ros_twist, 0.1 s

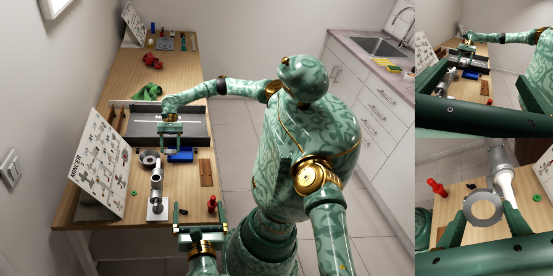R 504 -141 981, -6 79 -60, 100 5 -2, 59. L 396 281 1164, 6 -100 0, -100 -6 0, 110. Base. Camera 439 743 1811, -8 -76 -65, -100 3 8

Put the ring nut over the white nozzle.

right_twist: {linear: {x: 0.100, y: -0.056, z: -0.049}, angular: {x: 1.07, y: 0.06, z: 0.04}}
right_gripper: {position: 0.049}
left_twist: {linear: {x: 0.000, y: 0.000, z: 0.000}, angular: {x: 0.00, y: 0.00, z: 0.00}}
left_gripper: {position: 0.110}
cmd_vel: {linear: {x: 0.000, y: 0.000}, angular: {z: 0.00}}
